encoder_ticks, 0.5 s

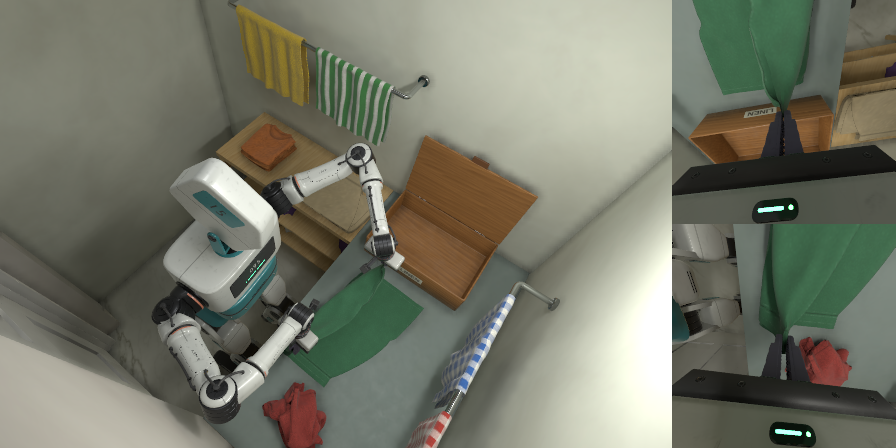R joints 111 21 -109 116 -75 81 7, 345 -89 938, -3 -15 -99, 99 -15 0, 8. L joints 125 48 -122 105 98 -93 -46, 452 327 1008, 3 31 -95, -99 10 1, 3. Torso joints 356. Base. Camera 583 -324 2303, -24 45 -86, 84 54 5
3314,2291,808,3367,1196,2967,2131,8,3470,2592,661,3246,3163,989,1526,3,356,0,0,2048

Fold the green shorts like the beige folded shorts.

3279,2301,780,3316,1154,2939,2078,5,3385,2518,648,3120,3142,1066,1477,2,355,0,0,2048
